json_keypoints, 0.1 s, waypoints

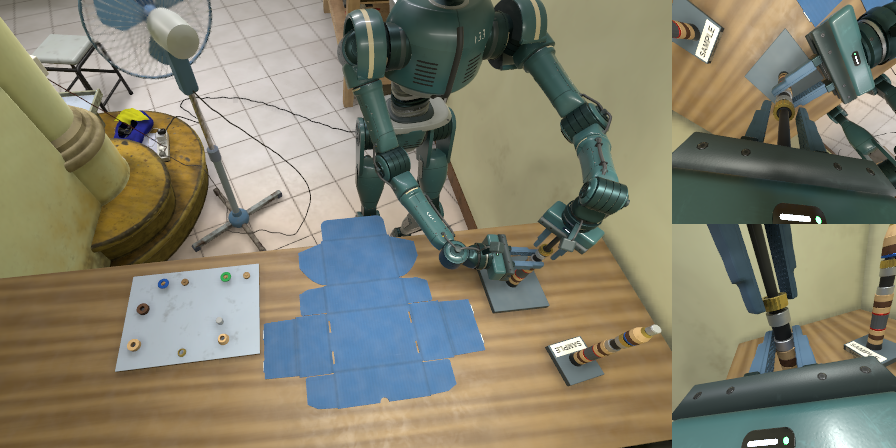R 591 127 165, 25 97 1, 97 -25 0, 24. L 591 129 220, 0 0 -100, -88 -47 0, 36. Base. Camera 894 -466 967, -53 12 -84, 20 98 1
{"right": {"points": [560.5, 10.8, 163.5, 569.1, 132.5, 164.8, 612.2, 121.3, 165.0]}, "left": {"points": [590.6, 129.1, 340.5, 566.3, 116.3, 220.4, 615.6, 142.3, 220.6]}, "base": [0.0, 0.0, 0.000]}

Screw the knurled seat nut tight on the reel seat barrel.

{"right": {"points": [561.0, 10.7, 162.5, 573.4, 131.4, 164.2, 608.1, 122.4, 164.4]}, "left": {"points": [590.9, 128.8, 340.3, 576.2, 118.2, 220.2, 606.0, 139.7, 220.3]}, "base": [0.2, -0.3, 0.000]}
